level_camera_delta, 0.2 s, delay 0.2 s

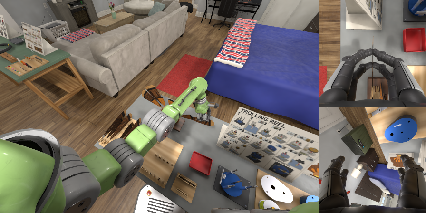R 771 528 -88, 64 77 -2, -50 44 75, 126, tips 18 -74 147, 18 74 147, -18 74 147, -18 -74 147. L 282 648 408, 36 91 -21, -52 1 -86, 0, tips 19 5 145, 18 -6 146, -18 -5 145, -18 5 145. Base. Head 12 52. Camera 804, 0 79 62, 100 0 0

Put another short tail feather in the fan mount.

R500500500t500500500i500500500m500500500r500500500 L493503504t500470478i500543464m500543463r500459466 B500500500 E500500
